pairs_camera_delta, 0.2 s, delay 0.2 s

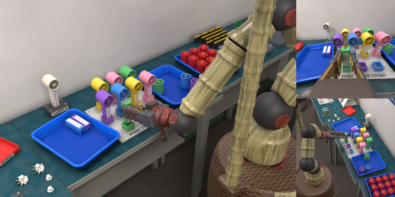R -66 42 1243, -61 -10 78, 75 -39 54, 24. Base. Camera 1660, -1 -82 -58

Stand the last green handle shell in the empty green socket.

position x=+1 y=+4 z=+5 rotation rx=+0.0 ry=+0.5 rz=-0.3 grip=-5 | base forward=+0 left=+0 turn_left=+0.0
